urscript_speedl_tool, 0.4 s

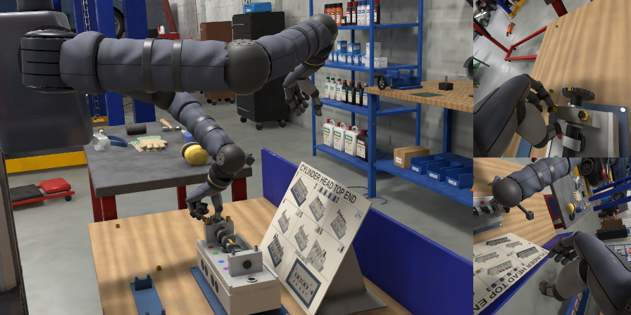R 161 217 1347, 32 92 23, -66 4 75, 44, tips 15 17 124, 21 76 126, 4 76 125, -12 77 122, -27 78 110. L -107 525 1431, 0 100 0, 81 0 -59, 4, tips 17 -33 107, 18 -58 109, 7 -45 63, -10 -43 56, -22 -42 51. Base. Camera 1452, -1 23 97, 100 5 0

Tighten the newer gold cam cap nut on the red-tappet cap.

speedl(in_tool([0.000, 0.000, 0.000, 0.00, 0.00, 0.00]), a=5) # right
rq_move(138) # right
set_thumb([0.000, 0.000, 0.000]) # right
set_index([0.000, 0.000, 0.000]) # right
set_middle([0.000, 0.000, 0.000]) # right
set_ring([0.000, 0.000, 0.000]) # right
set_little([0.000, 0.000, 0.000]) # right
speedl(in_tool([0.000, -0.001, -0.001, 0.00, 0.00, 0.00]), a=5) # left
rq_move(229) # left
set_thumb([-0.001, 0.008, 0.000]) # left
set_index([-0.003, -0.007, 0.001]) # left
set_middle([0.000, 0.001, 0.004]) # left
set_ring([0.000, 0.000, 0.000]) # left
set_little([0.000, 0.000, 0.000]) # left
set_base([0.000, 0.000, 0.000])
